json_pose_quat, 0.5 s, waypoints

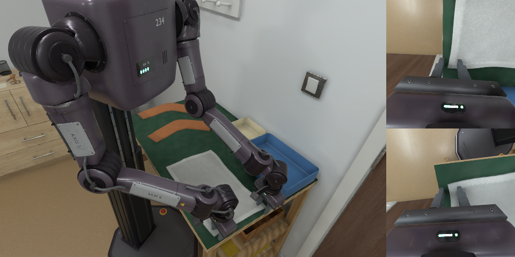R 387 -38 14, -4 3 -100, -88 47 5, 32. L 492 147 14, -4 3 -100, -88 48 5, 33. Base. Camera 532 -451 803, -41 68 -61, 85 52 1
{"right": {"position": [0.387, -0.038, 0.014], "rotation": [0.010, 0.513, -0.858, -0.024], "gripper": 0.032}, "left": {"position": [0.492, 0.147, 0.014], "rotation": [0.010, 0.511, -0.859, -0.024], "gripper": 0.033}, "base": [0.000, 0.000, 0.000]}

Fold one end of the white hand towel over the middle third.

{"right": {"position": [0.381, -0.035, 0.012], "rotation": [0.012, 0.513, -0.858, -0.021], "gripper": 0.012}, "left": {"position": [0.485, 0.150, 0.013], "rotation": [0.010, 0.511, -0.859, -0.023], "gripper": 0.012}}
